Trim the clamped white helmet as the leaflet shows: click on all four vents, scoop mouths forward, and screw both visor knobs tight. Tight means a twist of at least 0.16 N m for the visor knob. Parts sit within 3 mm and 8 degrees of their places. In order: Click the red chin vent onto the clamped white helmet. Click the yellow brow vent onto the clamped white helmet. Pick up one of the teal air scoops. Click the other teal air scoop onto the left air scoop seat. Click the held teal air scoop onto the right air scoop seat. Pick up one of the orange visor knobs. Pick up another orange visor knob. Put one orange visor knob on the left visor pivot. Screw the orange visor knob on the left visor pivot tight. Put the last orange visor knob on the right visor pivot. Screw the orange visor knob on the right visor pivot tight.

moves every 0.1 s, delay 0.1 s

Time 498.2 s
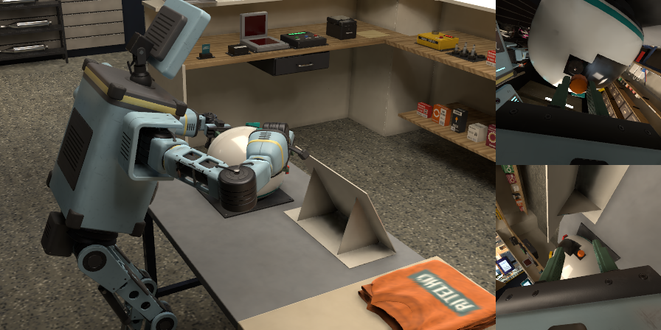C525 R536709709527572564477569432050e494680603 L480741835542499409589517541030e397725840

R516485493480483476500e510492511
R516486494479482478500e511489513
R517485494478482479500
R518485495477482480500
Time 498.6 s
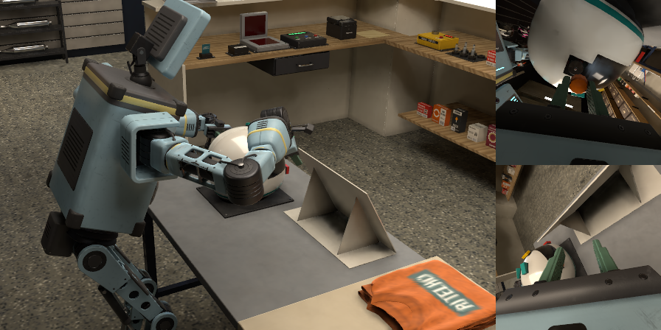C525 R542703706540577549519545413050e498677608 L480741835543499410589517542030e397725840

R517487496477482482500
R515489497481486486500
R511492498486490491500
R506496499493495495500
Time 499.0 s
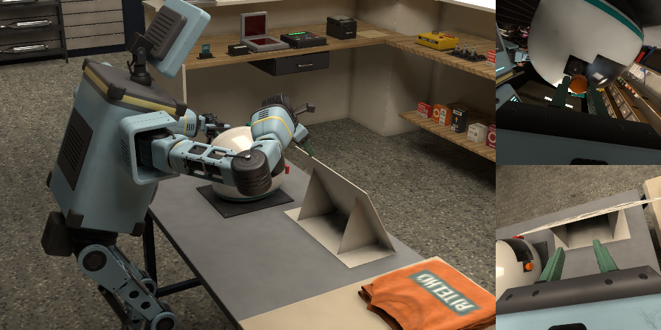C525 R550697704550580534549507413050e503674614 L480742835543499410589517542030e397725840

hold
hold
hold
R500500500 L501502493
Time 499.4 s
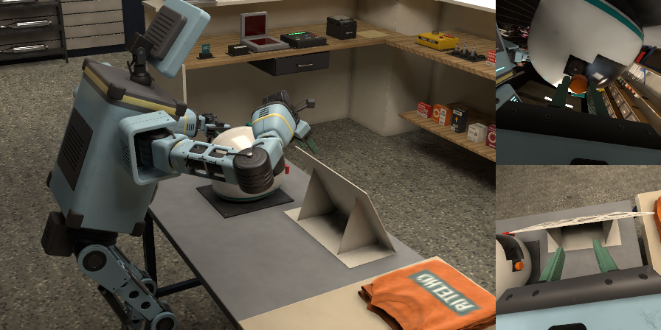C525 R551696704552579532553499415050e504674616 L480741835543499410589517542030e397725840

L502503487
L501503487
L500503490
L500503490
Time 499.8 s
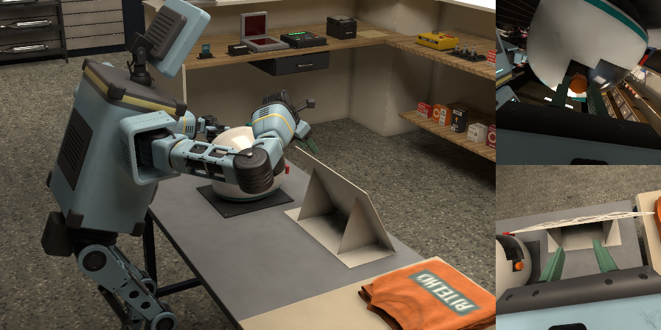C525 R551696704552579532553499415050e504674615 L481743830543499409589517542030e395727839

L501503491499499500500
L502502493
L502500494
L502500494
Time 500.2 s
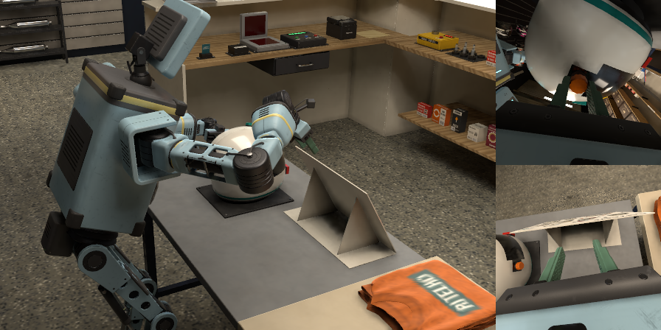C525 R551696704552579532553499415050e504674615 L482743827543499410589518543030e393729838

L502500495
L502500495
L502500496
hold
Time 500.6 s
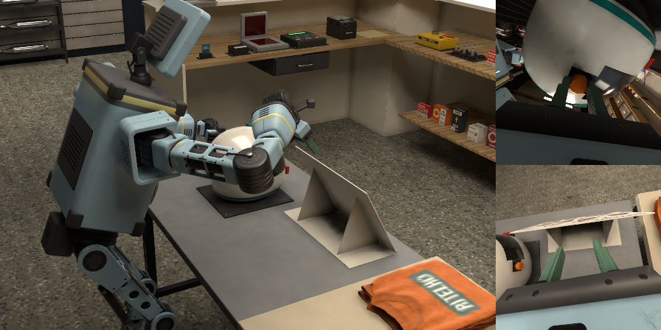C525 R551696704552579532553499415050e504674615 L483744825543499410589518543030e392729838

hold
L500500498
hold
L500500498502501496500
L500500498510501480500
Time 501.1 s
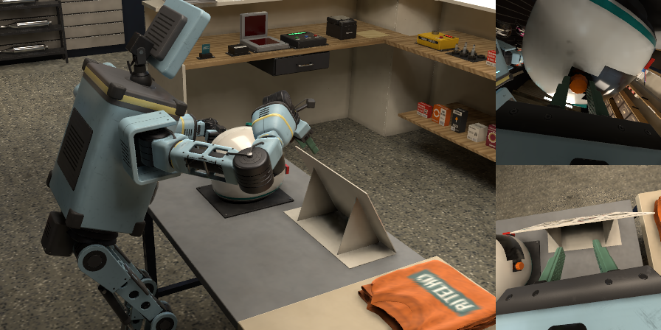C525 R551696704552579532553499415050e504674615 L483744825543499410589517543030e392729838

L500500498518500463500
L501500498522500455500
L501500498522500453500
L501500498523500453500e504509491
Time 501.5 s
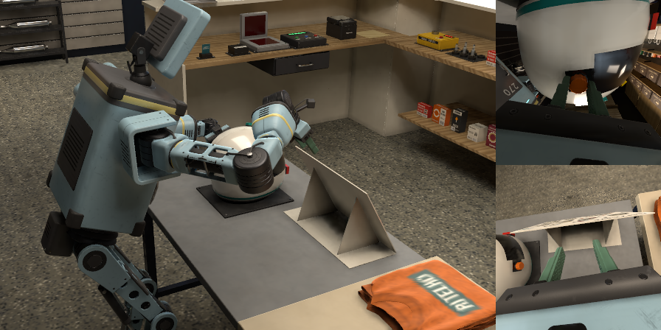C525 R551696704552579532553499415050e504674615 L482744825544499410581458540030e393731836

L501499498523500453500
L501499498523501453500
L501499498523500453500
L501499498523500453500
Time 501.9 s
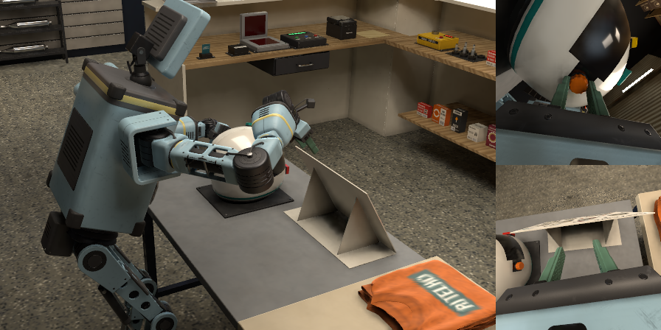C525 R551696704552579532553499415050e504674615 L482744825543499410530406516030e394734833

L501499498523500453500
L501499498523500453500
L501498498523500453500
L502498498523500452500e506506492
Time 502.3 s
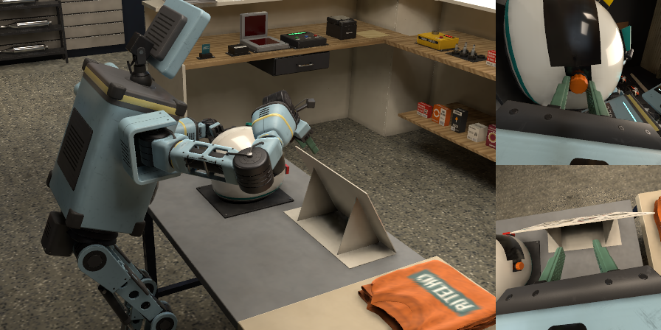C525 R551696704552579532553499415050e504674615 L482744825543499410462409483030e396736830

L502498498523500453500
L501498498523500453500
L501498498523500453500
L501498498523500452500
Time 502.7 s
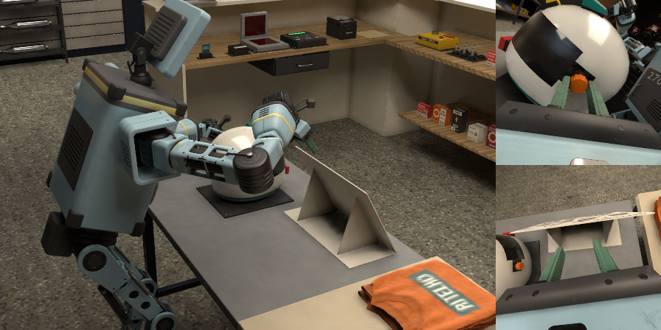C525 R551696704552579532553499415050e504674615 L482744825543499410415465460030e397738827

L501498498523500452500
L501497498522500453500
L501497498523500452500e507504492
L501497498523500452500
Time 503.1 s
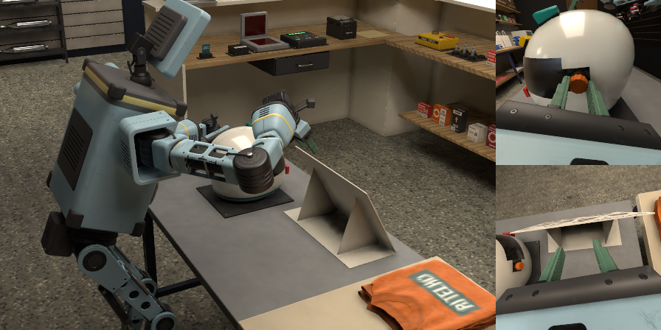C525 R551696704552579532553499415050e504674615 L482744825544499410418542460030e399740825

L501497498522501453500
L501497498523501453500
L501497498521500455500
L500497500513501472500
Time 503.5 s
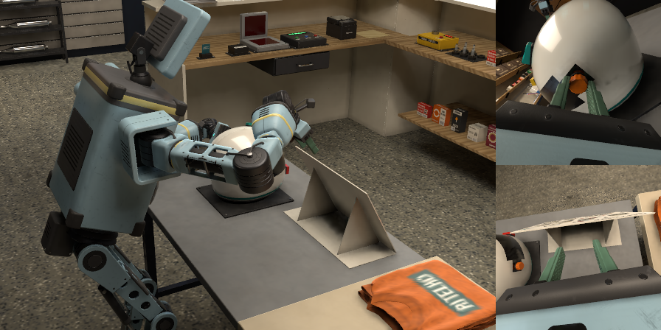C525 R551696704552579532553499415050e504674615 L482744825544499410468593484030e401741823

L499498502505501489500
hold
L499498502
L499498502500500500500
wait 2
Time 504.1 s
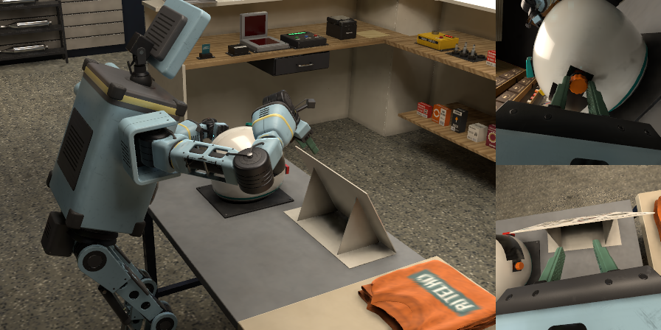C525 R551696704552579532553499415050e504674615 L482744825543499410485598492030e401741823

L500498500500500500511
L501498499500500500515
L501499498
L500501499498500503500
L500501500490500520500
